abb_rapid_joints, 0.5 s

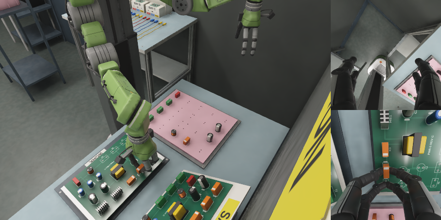R joints 21 0 39 60 137 124 -67, 497 -353 33, 0 0 -100, -100 -6 0, 6, tips 19 -10 146, 18 12 146, -18 5 145, -18 -4 145. L joints 14 -16 76 58 105 165 -139, 472 294 191, 0 0 -100, 64 -77 0, 126, tips 18 74 147, 18 -74 147, -18 -74 147, -18 74 147. Torso joints 825. Base. Camera 829 -576 682, -49 50 -71, 73 68 -3
T_ROB_R: MoveAbsJ [20.5,0.4,39.5,59.6,137.0,123.7,-66.9], vmax, fine, tool0;
T_ROB_R: g_MoveTo 5.8;
T_ROB_R: Set_thumb [18.5,-9.7,145.7];
T_ROB_R: Set_index [18.4,12.1,146.4];
T_ROB_R: Set_middle [-18.4,4.9,145.3];
T_ROB_R: Set_ring [-18.4,-4.0,145.4];
T_ROB_L: MoveAbsJ [14.0,-16.5,76.4,58.5,105.1,164.7,-138.9], vmax, fine, tool0;
T_ROB_L: g_MoveTo 126.1;
T_ROB_L: Set_thumb [18.4,74.0,146.6];
T_ROB_L: Set_index [18.4,-74.1,146.5];
T_ROB_L: Set_middle [-18.4,-74.1,146.5];
T_ROB_L: Set_ring [-18.4,74.1,146.5];
Set_torso [824.6];
Set_base [0.0,0.0,0.0];

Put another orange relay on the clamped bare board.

T_ROB_R: MoveAbsJ [20.3,0.3,39.5,59.8,136.9,123.7,-66.7], vmax, fine, tool0;
T_ROB_R: g_MoveTo 0.0;
T_ROB_R: Set_thumb [18.5,22.2,124.8];
T_ROB_R: Set_index [19.4,-34.9,110.4];
T_ROB_R: Set_middle [-18.4,-35.4,111.1];
T_ROB_R: Set_ring [-18.4,37.4,109.1];
